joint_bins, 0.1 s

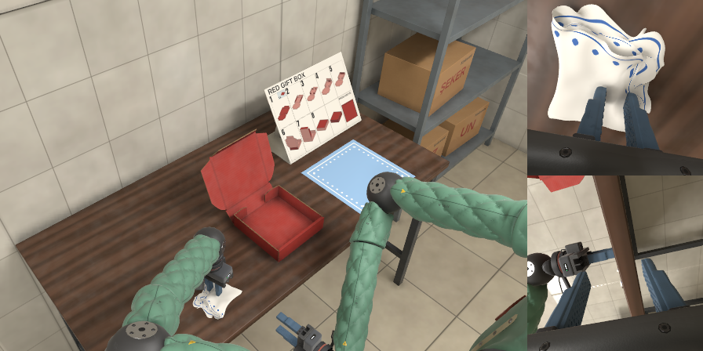R joints 70 8 -128 110 -25 -112 30, 602 122 -2, 100 6 0, 0 1 -100, 58. L joints 93 35 -120 93 90 -62 -19, 813 186 14, 0 0 -100, 97 24 0, 21. Torso joints 710. Base. Camera 128 654 1214, 53 -52 -68, -70 -71 0

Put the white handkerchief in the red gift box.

128 128 128 128 128 128 128 134 128 128 128 130 127 128 127 50 128 128 128 128
